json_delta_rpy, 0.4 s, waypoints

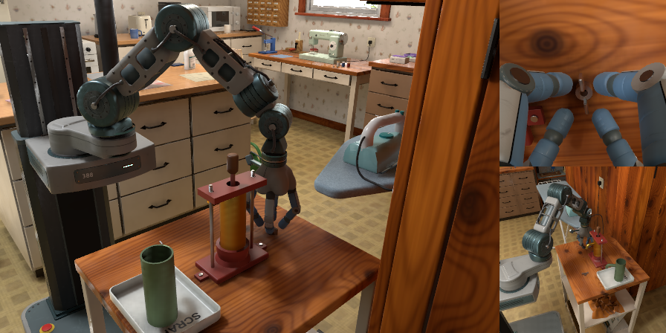R 538 310 35, 0 0 -100, 73 68 0, 35, tips 0 -27 157, 28 0 157, 0 27 157, -27 0 157. Camera 1190 -279 564, -72 57 -40, 62 79 2

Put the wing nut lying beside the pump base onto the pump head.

{"arm": {"position": {"x": 0.1, "y": 0.7, "z": -17.0}, "rotation": {"roll": 0.1, "pitch": -0.1, "yaw": 0.0}, "thumb": {"thumb_x": 0.0, "thumb_y": -0.2, "thumb_z": 0.1}, "index": {"index_x": 0.3, "index_y": 0.0, "index_z": 0.5}, "middle": {"middle_x": 0.0, "middle_y": 0.2, "middle_z": 0.5}, "ring": {"ring_x": -0.4, "ring_y": 0.0, "ring_z": 0.1}}}
